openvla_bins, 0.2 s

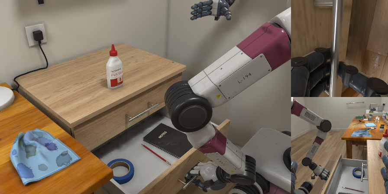R 269 -339 1082, -48 53 -70, -88 -26 40, 126, tips 0 -75 145, 23 74 147, 0 74 147, -23 74 147. L 179 307 969, -49 38 78, 53 85 -8, 0, tips 0 1 141, 23 -8 146, 0 -10 147, -23 -8 146. Camera 800, 0 -86 -52

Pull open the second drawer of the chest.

128 128 128 128 128 128 255 128 128 128 128 128 128 128 128 128 128 128 128 136 132 122 128 128 128 0 128 128 128 128 128 128 128 128 128 128 128 128
